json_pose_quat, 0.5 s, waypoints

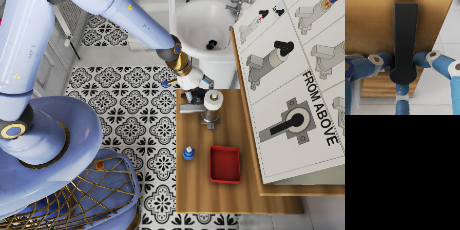R 606 -1 819, 42 -18 -89, 75 63 22, 30, tips 0 -23 145, 20 12 145, -19 11 144. Camera 335 -405 1486, 18 47 -86, 92 -39 -3
{"arm": {"position": [0.606, -0.001, 0.819], "rotation": [0.233, 0.433, 0.871, 0.011], "gripper": 0.030, "thumb": [0.000, -0.023, 0.145], "index": [0.020, 0.012, 0.145], "middle": [-0.019, 0.011, 0.144]}}

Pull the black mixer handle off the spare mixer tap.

{"arm": {"position": [0.605, -0.001, 0.822], "gripper": 0.056, "thumb": [0.000, -0.041, 0.147], "index": [0.032, 0.018, 0.147], "middle": [-0.030, 0.017, 0.147]}}
